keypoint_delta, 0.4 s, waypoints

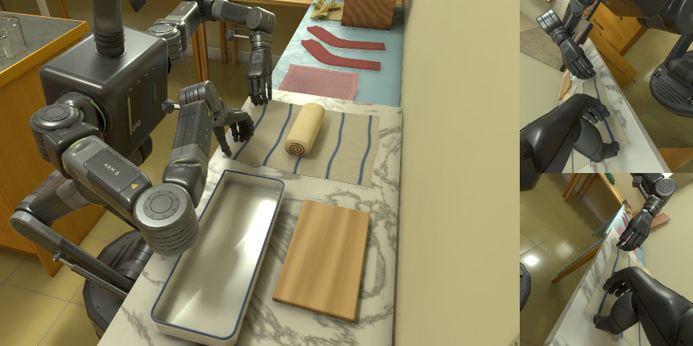R -71 642 856, 20 98 -4, 33 -3 95, 48, tips 15 15 124, 21 78 126, 4 79 126, -13 79 121, -27 81 109. L 1 641 1102, 19 98 -8, 25 3 97, 49, tips 15 -15 124, 21 -78 125, 4 -79 125, -12 -79 122, -27 -81 109. Base. Camera 1528, 0 65 76, 100 0 0

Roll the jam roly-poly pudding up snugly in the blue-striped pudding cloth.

R500510500498501495501501504t499499500i500500500m500500500r500501500l500500500 L500510500499500496502500504t500500500i500500500m500500500r500500500 B500500500
